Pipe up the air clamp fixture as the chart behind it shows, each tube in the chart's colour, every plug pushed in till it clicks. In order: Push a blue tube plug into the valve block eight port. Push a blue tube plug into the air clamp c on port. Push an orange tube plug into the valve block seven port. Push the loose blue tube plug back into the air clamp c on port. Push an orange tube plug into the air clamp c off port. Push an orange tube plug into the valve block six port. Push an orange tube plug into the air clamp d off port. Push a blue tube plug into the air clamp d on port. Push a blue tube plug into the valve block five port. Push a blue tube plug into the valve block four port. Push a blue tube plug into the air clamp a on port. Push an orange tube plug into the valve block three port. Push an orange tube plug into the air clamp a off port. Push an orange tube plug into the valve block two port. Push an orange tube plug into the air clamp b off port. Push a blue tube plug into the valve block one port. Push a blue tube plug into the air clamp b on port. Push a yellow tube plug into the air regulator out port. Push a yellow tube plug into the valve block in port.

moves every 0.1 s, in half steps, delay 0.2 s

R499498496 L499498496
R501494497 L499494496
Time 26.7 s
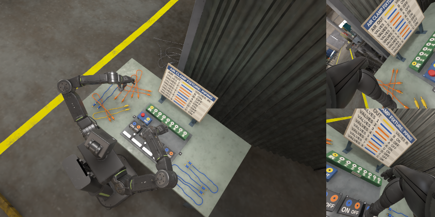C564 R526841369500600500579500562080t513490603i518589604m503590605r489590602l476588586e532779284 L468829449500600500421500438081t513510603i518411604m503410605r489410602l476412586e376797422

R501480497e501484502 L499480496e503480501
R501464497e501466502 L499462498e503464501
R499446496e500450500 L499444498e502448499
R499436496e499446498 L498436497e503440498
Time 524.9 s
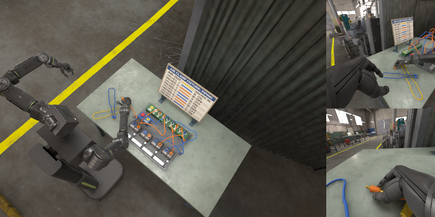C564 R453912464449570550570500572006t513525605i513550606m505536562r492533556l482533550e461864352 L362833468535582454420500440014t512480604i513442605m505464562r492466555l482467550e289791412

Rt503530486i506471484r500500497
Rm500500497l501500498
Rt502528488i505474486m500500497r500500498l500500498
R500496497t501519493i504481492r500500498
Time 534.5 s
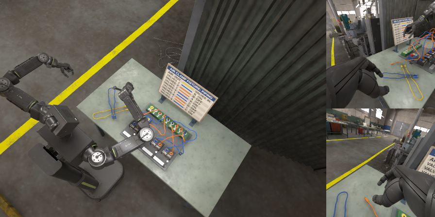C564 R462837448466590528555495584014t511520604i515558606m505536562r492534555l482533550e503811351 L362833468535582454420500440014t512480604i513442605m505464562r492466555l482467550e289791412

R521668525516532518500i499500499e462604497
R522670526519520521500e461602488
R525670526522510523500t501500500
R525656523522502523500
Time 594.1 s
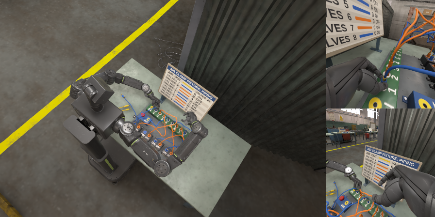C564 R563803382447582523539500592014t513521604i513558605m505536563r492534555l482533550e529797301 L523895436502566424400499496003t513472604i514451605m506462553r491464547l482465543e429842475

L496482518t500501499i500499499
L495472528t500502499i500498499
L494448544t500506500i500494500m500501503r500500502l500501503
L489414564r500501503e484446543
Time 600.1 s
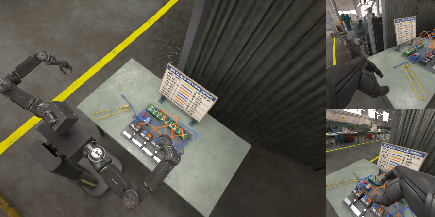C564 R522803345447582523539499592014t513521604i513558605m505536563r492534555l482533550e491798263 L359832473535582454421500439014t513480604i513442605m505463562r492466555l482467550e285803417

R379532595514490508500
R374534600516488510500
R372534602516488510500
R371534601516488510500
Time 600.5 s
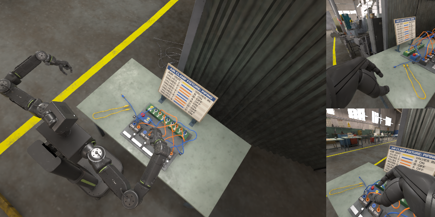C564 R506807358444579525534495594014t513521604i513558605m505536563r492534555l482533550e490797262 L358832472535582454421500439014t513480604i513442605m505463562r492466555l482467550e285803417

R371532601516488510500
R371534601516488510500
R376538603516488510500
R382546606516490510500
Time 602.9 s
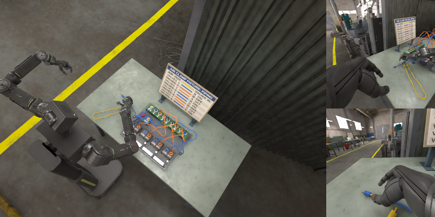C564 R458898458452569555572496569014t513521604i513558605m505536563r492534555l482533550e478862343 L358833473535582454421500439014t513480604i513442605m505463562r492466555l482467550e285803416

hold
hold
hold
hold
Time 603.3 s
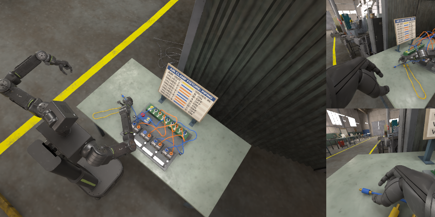C564 R458902459453569555576500565014t513521604i513558605m505536563r492534555l482533550e474863346 L358832473535582454421500439014t513480604i513442605m505463562r492466555l482467550e285803416

hold
hold
R503498497
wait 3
R494500506
R488504516
R479510530
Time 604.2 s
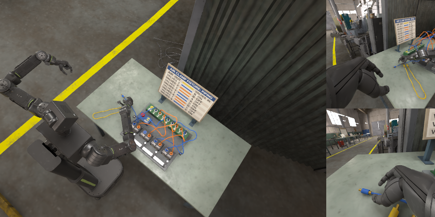C564 R458902459453569555576500565014t513521604i513558605m505536563r492534555l482533550e474863346 L358832473535582454421500439014t513480604i513442605m505463562r492466555l482467550e285803416

R475516540
R476526543499500499500
R477532539
R485534524
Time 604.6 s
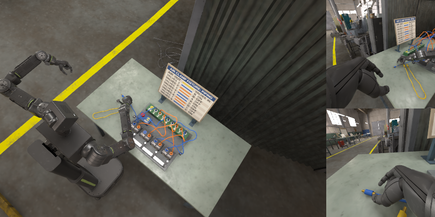C564 R456903464453569555576500565014t513521604i513558605m505536563r492534555l482533550e470863351 L358832473535582454421500439014t513480604i513442605m505463562r492466555l482467550e285803416

R492530512
R497522500
hold
hold
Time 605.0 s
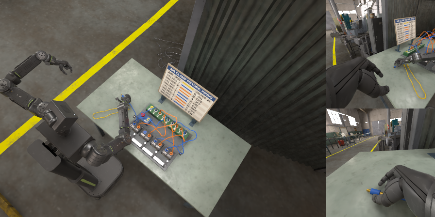C564 R453909469453570554575500566014t513521604i513558605m505536563r492534555l482533550e464862357 L358833473535582454421500439014t513480604i513442605m505463562r492466555l482467550e285803416

hold
hold
R501500499
R500502500t500502500i500498500
Rt500504500i500496500
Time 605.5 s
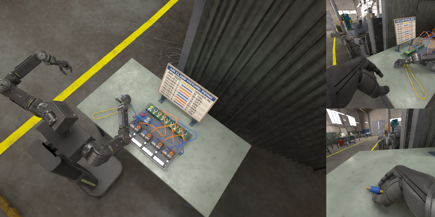C564 R452911469453570554576500565014t513521604i513558605m505536563r492534555l482533550e463862357 L358832473535582454421500439014t513480604i513442605m505463562r492466555l482467550e285803416

R500500500i500496500
Rt500504500i500496500
Rt500503500i500496500
Rt499503500i500496500
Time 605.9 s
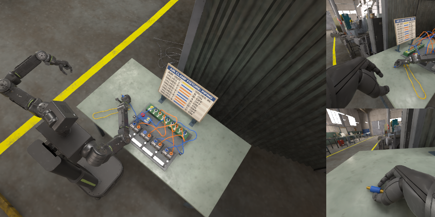C564 R452911470453570554576500565009t513524604i513555605m505536563r492534555l482533550e463862358 L358832473535582454421500439014t513480604i513442605m505463562r492466555l482467550e285803416

Rt499503500i500495500
Rt499499500
Rt501510497i502489496m500500499r500500499l501500499
Rt502521492i504479491m500500497r500500497l501500498
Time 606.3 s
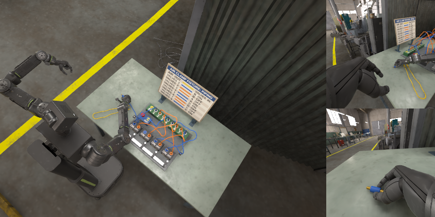C564 R452911470453570554576500565005t512526605i513551606m505536563r492534555l482533550e463862358 L358832473535582454421500439014t513480604i513442605m505463562r492466555l482467550e285803416

Rt504529487i506473486
Ri505475487m500500497l501500498
Rt502521492i503482492m500500497r500500498l501500498
R501496496t501513496i502489496r500500498
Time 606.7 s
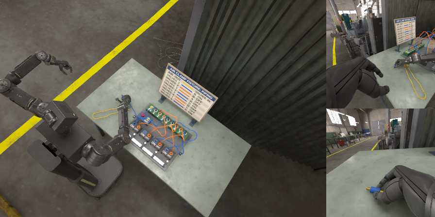C564 R452911470453570554576500565002t513527604i514547605m505536560r492534553l482533548e463862358 L358832473535582454421500439014t513480604i513442605m505463562r492466555l482467550e285803416

R500492497t501514496m500500497r500500498l500500498e509494503
Rr500500498l500500498
R500492497501500501500m500500497r500500498
hold
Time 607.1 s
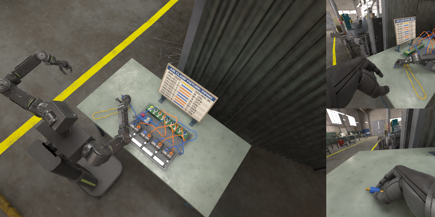C564 R453911470453570554576500565003t512527604i514548605m506536556r492534551l483533546e463862358 L358833473535582454421500439014t513480604i513442605m505463562r492466555l482467550e285803416

Ri502488495m500500498r500501498l500501498
hold
hold
R500502497m500501499r500501499l500501499
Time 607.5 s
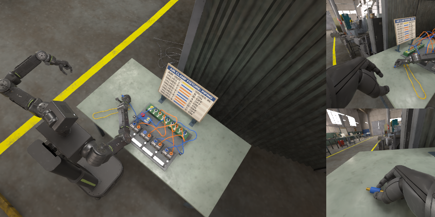C564 R452910470453569554576500565003t512527605i514548605m506536554r492534549l482533544e464862358 L358832473535582454421500439014t513480604i513442605m505463562r492466555l482467550e285803416

R500506497i501488496
Rt502510497i501493497m500500501r500500501l500500501
Rt501503499i499501499m500500504r500498503l501499505
Rt501497500i499506500m500500506r500499504l500499504
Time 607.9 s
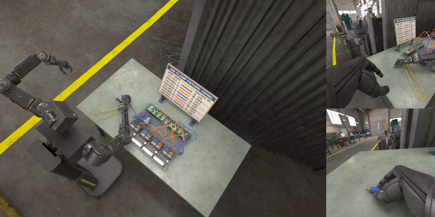C564 R452911470453569554576500565003t512527605i514548605m506537553r492535548l482534543e464862358 L358832473535582454421500439014t513480604i513442605m505463562r492466555l482467550e285803416

Rt501496500i499506500m500500504r500499503
Ri499505500r500500502l500500501
Rt500498500m500500502r500500502l500500501
R501496499i500501500l500500501
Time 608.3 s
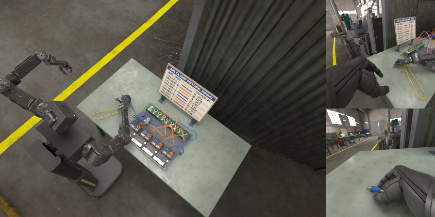C564 R452911470453569554576500565008t513525604i513553605m506537558r492534551l482533547e464862358 L358832473535582454421500439014t513480604i513442605m505463562r492466555l482467550e285803416

R500494497r500500502l500500501
Ri500499500m499500502l500500501
Rr500500502l500500501
Rl500500502
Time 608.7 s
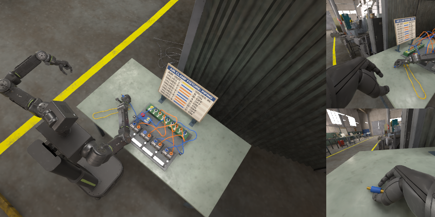C564 R452911470453569554576500565011t513523604i513556605m506537560r492534554l482533548e464862358 L358832473535582454421500439014t513480604i513442605m505463562r492466555l482467550e285803416

Rm500500501
hold
hold
hold
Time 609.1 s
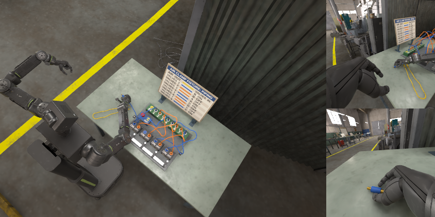C564 R452911470453569554576500565010t513523604i513556605m505537562r492534555l482533550e464862358 L358832473535582454421500439014t513480604i513442605m505463562r492466555l482467550e285803416

R503500497
R503502497t500503500i500498500
R504502498t500505500i500496500
hold
R501500499t500504500i500496500
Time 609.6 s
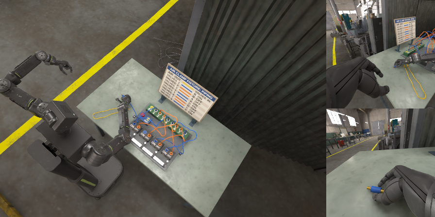C564 R453911470453569554576500565010t513524604i513555605m505537562r492534555l482533550e464862358 L358832473535582454421500439014t513480604i513442605m505463562r492466555l482467550e285803416

Ri501496500
Rt500505499i501495499
Rt502517494i503484494m500500498r500500498l501500498
Rt503527488i505475488m500500497
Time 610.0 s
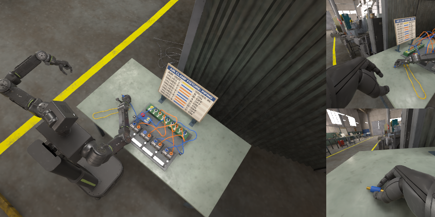C564 R453911470453569554576500565004t513527605i513552606m505537562r492534555l482533550e464861358 L358832473535582454421500439014t513480604i513442605m505463562r492466555l482467550e285803416

Rt503528487i505474487r500500497l501500498
Rt502524489i504477489m500500497l500500498
R500498497t503525488i505475488r500500498l500500498
R500496497t503527487i505474487m500500497r500500498l500500498
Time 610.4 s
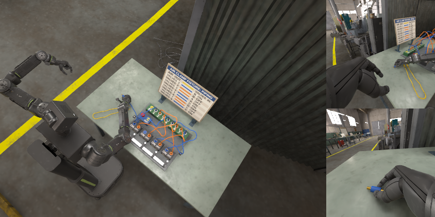C564 R453911470453569554576500565001t513530604i513550605m505537560r492534553l483533548e464861358 L358832473535582454421500439014t513480604i513442605m505463562r492466555l482467550e285803416

R500492497t501520492i503481492r500500498l500500498
Rt501512496i502488496m500500497r500500498
Rr499500498l500500498
Rm500500498r499500498
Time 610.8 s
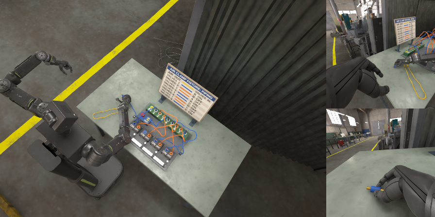C564 R453911470453569554576500565001t513530604i517550605m505537556r492534551l482533546e464861358 L358833473535582454421500439014t513480604i513442605m505463562r492466555l482467550e285803416

Ri501487495m500501498r500501498l500501498
hold
hold
R500500497
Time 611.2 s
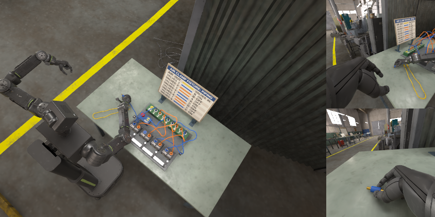C564 R453910470453569554576500565002t513529604i514550605m505538553r492534548l482534544e464861358 L358832473535582454421500439014t513480604i513442605m505463562r492466555l482467550e285803416

R500504497r499501500
Rt500509497i500491497m500500502r499500501l500500501
Rt500501499i499499499m500499503r500499503l501498502
Rt500495500i499504500m500499508r500499507l500499504
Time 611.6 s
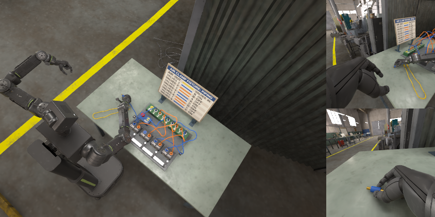C564 R453911470453569554576500565002t513529604i514550605m505538553r492535548l482534543e464861358 L358832473535582454421500439014t513480604i513442605m505463562r492466555l482467550e285803416

Rt500494500i500505500m500499504l500499503
Rm500500502
Rm500500502l500500501
R500496497r500500501l500500501
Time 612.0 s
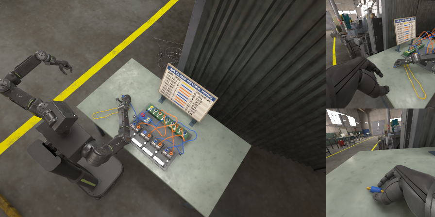C564 R453911470453569554576500565009t513524604i513555605m505537559r492534554l482533547e464862358 L358832473535582454421500439014t513480604i513442605m505463562r492466555l482467550e285803416

R500494497t500501500l500500501
Ri500499500m500500502l501500501
Rl501500501
Rl500500501
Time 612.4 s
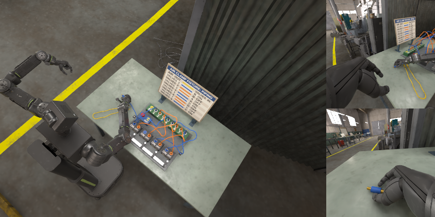C564 R453911470453569554576500565010t513523604i513556605m505536561r492534555l482533548e464862358 L358832473535582454421500439014t513480604i513442605m505463562r492466555l482467550e285803416

Rl500500501
Rt500499500l500500501
hold
R501500499
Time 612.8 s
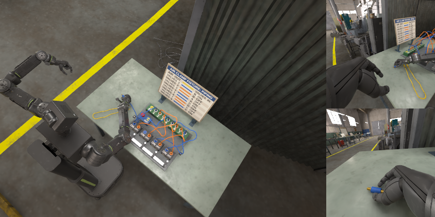C564 R453911470453569554576500565009t513524604i513555605m505536562r492534556l482533549e464861358 L358832473535582454421500439014t513480604i513442605m505463562r492466555l482467550e285803416

R503502497
R503502497t500505500i500496500
hold
Ri500495500
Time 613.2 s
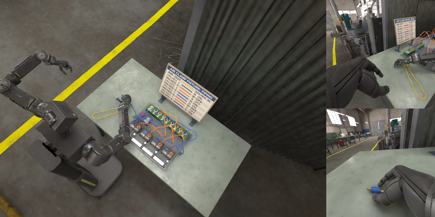C564 R453911470453569554576500565010t513523604i513555605m505536562r492534556l482533550e464861358 L358832473535582454421500439014t513480604i513442605m505463562r492466555l482467550e285803416

Rt500504500i500495500
Rt500505499i501494499
Rt501517495i503484494m500500498r500500498l500500499
Rt503527488i505474487m500500497l501500498
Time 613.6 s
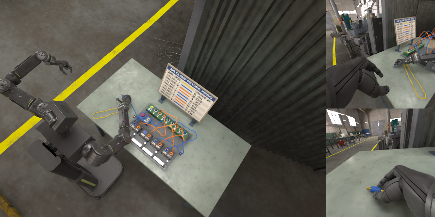C564 R453911470453569554576500565004t513527605i513551606m505536562r492534556l482533550e464861358 L358832473535582454421500439014t513480604i513442605m505463562r492466555l482467550e285803416

Rt503529487i505472486r500500497
Rm500500497l501500498
Rt502524489i504476488r500500498l500500498
R501498496t503527488i505474487m500500497r500500498l500500498
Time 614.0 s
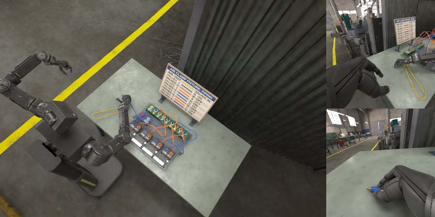C564 R453911470453569554576500565001t513529604i514549605m505537560r492534553l483533548e464861358 L358832473535582454421500439014t513480604i513442605m505463562r492466555l482467550e285803416

R501494496t503528487i505473486r500500498l500500498
R500492497t502521492i503479491m500500497r500500498
Rt501514495i502486495r500500498l500501498
Rm500500498r500500498
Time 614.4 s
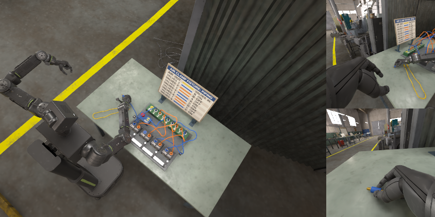C564 R453911470453569554576500565001t513529604i514549605m505537556r492533551l482533546e464861358 L358833473535582454421500439014t513480604i513442605m505463562r492466555l482467550e285803416

Rm500500498r500501498l500501498
Rm500501498
hold
Rt501513496r500501499l500501500
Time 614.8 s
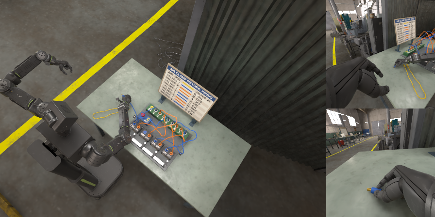C564 R453910470453569554576500565000t513530604i513548605m506537553r492534548l482534543e464861358 L358832473535582454421500439014t513480604i513442605m505463562r492466555l482467550e285803416

R500500497t501508497i501492497m500500502r500500501l500500501
R500502497t500498499i500502499m500500504r500499503l500499502
Rt500492500i499509500m500498507r500499507l501498505
Rt500491500i499510500m500499507l500499503
Rt500492500i499509500r500501503l500500502
Rt500497500i500503500r500500502l500500501
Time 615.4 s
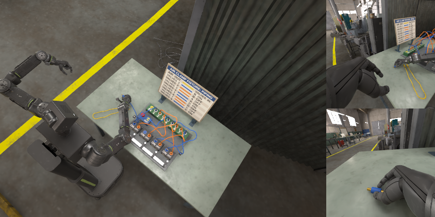C564 R453911470453569554576500565007t513525604i513553605m506536558r492533553l482533547e464861358 L358832473535582454421500439014t513480604i513442605m505463562r492466555l482467550e285803416

R503500497497500497500m500500501
R503500497494500494500l500500501
Rl500500501
Rl500500502
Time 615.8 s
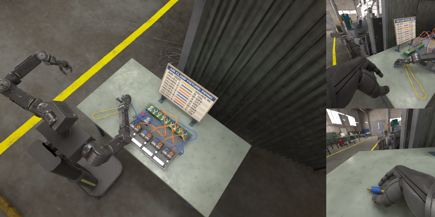C564 R453911470453570554576500565014t513520604i513559605m506536562r492533555l482533548e464861358 L358832473535582454421500439014t513480604i513442605m505463562r492466555l482467550e285803416

hold
hold
hold
R501500496500492500500
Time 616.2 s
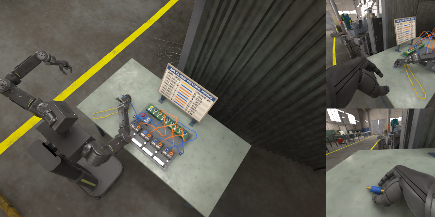C564 R454911470454572553576500565014t513521604i513558605m506536562r492533556l482533550e464861359 L358832473535582454421500439014t513480604i513442605m505463562r492466555l482467550e285803416

R503502497500488500500
R504502496500488500500
hold
hold
hold
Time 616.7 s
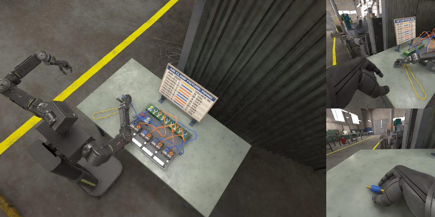C564 R454911470452572551573500568014t513521604i513558605m506536562r492533556l482533550e466859359 L358832473535582454421500439014t513480604i513442605m505463562r492466555l482467550e285803416

hold
Rt500502500i500498500
Rt500504500i500495500
hold
Rt500504500i500495500
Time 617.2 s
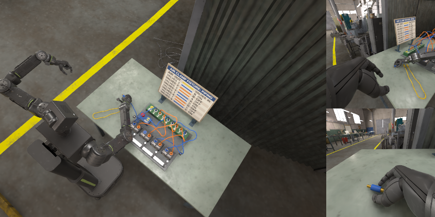C564 R454912470451572550571500570013t513521604i513558605m506536562r492533556l482533550e467859359 L358832473535582454421500439014t513480604i513442605m505463562r492466555l482467550e285803416

Ri500495500
Rt500503500i501495500
Rt500503500i501495500
Rt500499500i500498499
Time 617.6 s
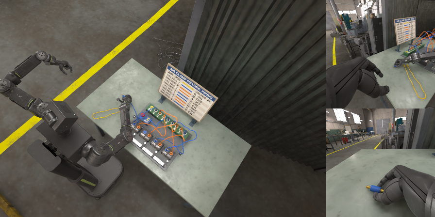C564 R454912470451572550571500570006t513526604i513552605m506536562r492533556l482533550e467859359 L358832473535582454421500439014t513480604i513442605m505463562r492466555l482467550e285803416

Rt501511497i502488496m500500499r500501499l500500499
Rt502521492i504478490m500500497r500500497l500500498
Rt503528488i505473486l501500498
Rm500500497l501501498
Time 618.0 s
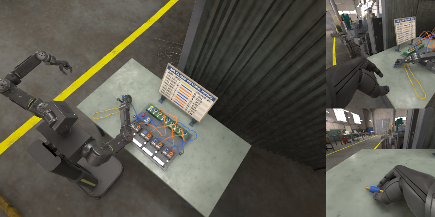C564 R454912470451572550571500570004t513526604i513549605m506536562r492534555l482533550e467859359 L358832473535582454421500439014t513480604i513442605m505463562r492466555l482467550e285803416

R500496497m500500497r500500498l501501498
R500494497r500500498l500500498
R500490497t503527488i505474486m500500497r500500498l500500498
hold
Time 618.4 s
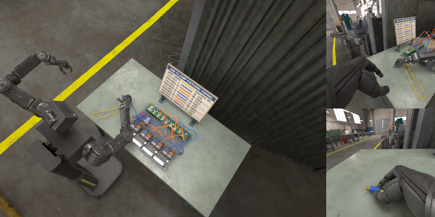C564 R454911470451572549571500570002t513527604i514548605m506536558r492533552l483534547e467859359 L358832473535582454421500439014t513480604i513442605m505463562r492466555l482467550e285803416

Rm500500497r500500498l500500498
hold
hold
R501472496501498501500m500501499r500501498l500501499
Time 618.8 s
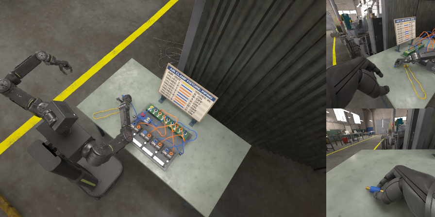C564 R454911470451572549571500570002t512527604i513548605m506537555r492533550l482534545e467859359 L358832473535582454421500439014t513480604i513442605m505463562r492466555l482467550e285803416

R500440494503494500500
R500398492507486498500e560472483
R500366489511478497500e577456483
R501346484513474498500r499501499l500501499e589440485
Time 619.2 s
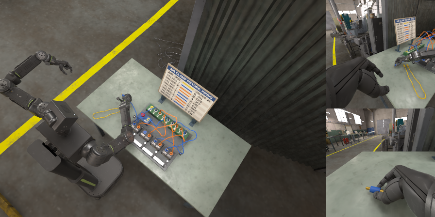C564 R454905469451572549570500571003t512527604i513548605m506537553r492534548l482535544e469858358 L358833473535582454421500439014t513480604i513442605m505463562r492466555l482467550e285803416

R500336483514470500500e587426490
R500334480510468501500e585412495
R501332479506468500500e579400501
R502334477500466500500e574386507
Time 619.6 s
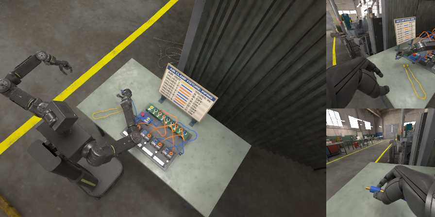C564 R454880468445569547560493580003t512527604i513548605m506538553r491535547l482536543e482851355 L358832473535582454421500439014t513480604i513442605m505463562r492466555l482467550e285803416

R505332474493464499500
R508332472489464497500
R509330470484462496500
R509332467483462495500
